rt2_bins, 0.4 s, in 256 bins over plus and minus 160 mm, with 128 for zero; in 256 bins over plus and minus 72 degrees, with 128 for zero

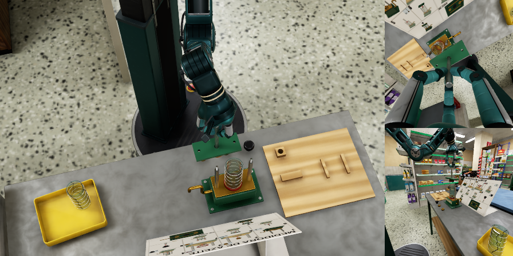R 317 -409 381, -1 0 -100, -92 40 1, 5, tips 0 -11 152, 10 6 152, -8 5 151. Base. Camera 599 -1050 1668, -23 42 -88, 90 42 -4

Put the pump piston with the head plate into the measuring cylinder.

0 165 131 107 128 128 127 217 128 128 128 128 127 128 128 128 128 128 128 128
